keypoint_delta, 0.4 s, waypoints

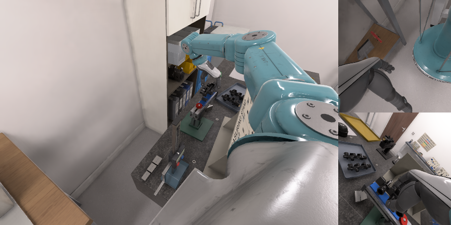R 191 431 601, -1 100 0, 90 1 -44, 27, tips 15 25 124, 21 68 125, 4 67 125. L -197 894 -341, 35 88 -32, 66 -47 -59, 96, tips 15 12 123, 21 -106 124, 4 -106 125. Base. Head -48 45. Camera 1476, 0 71 71, 100 0 0

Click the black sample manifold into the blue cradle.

R499511495518500503491500516t501513497i500491497m500496499 B500500500 E499501
